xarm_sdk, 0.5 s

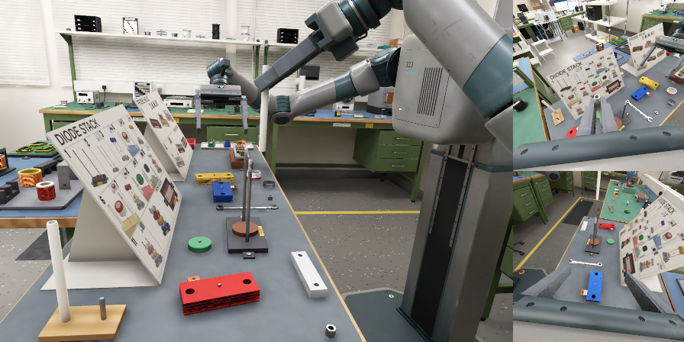R 668 -157 195, 7 77 -64, 100 -8 0, 128. L 654 241 346, 63 -48 -61, -61 -80 0, 12. Camera 820 830 365, -25 -93 -29, -97 24 5
right.set_servo_cartesian([667.8, -157.1, 195.1, 179.9, -50.6, 85.3])
right.set_gripper_position(850)
left.set_servo_cartesian([654.0, 241.1, 345.8, -179.7, -52.7, -37.5])
left.set_gripper_position(77)

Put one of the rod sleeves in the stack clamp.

right.set_servo_cartesian([668.0, -157.6, 194.8, 180.0, -50.6, 85.2])
left.set_servo_cartesian([654.4, 156.4, 340.5, -179.6, -52.7, -37.4])
left.set_gripper_position(1)
